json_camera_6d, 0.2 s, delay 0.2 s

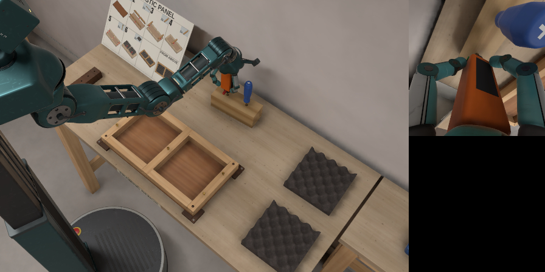R 88 -195 1574, 1 55 84, -57 69 -45, 46, tips 0 -28 153, 28 16 153, -29 17 153. Base. Camera 1351, 0 -55 -84
{"arm": {"position": [0.088, -0.195, 1.574], "rotation": [0.820, 0.476, -0.317, -0.572, 0.689, -0.445], "gripper": 0.046, "thumb": [0.000, -0.028, 0.153], "index": [0.028, 0.016, 0.153], "middle": [-0.029, 0.017, 0.153]}, "base": [0.000, 0.000, 0.000]}

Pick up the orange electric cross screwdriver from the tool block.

{"arm": {"position": [0.088, -0.195, 1.574], "rotation": [0.820, 0.476, -0.317, -0.572, 0.689, -0.445], "gripper": 0.025, "thumb": [0.000, 0.002, 0.137], "index": [-0.012, -0.007, 0.127], "middle": [0.010, -0.006, 0.128]}, "base": [0.000, 0.000, 0.000]}
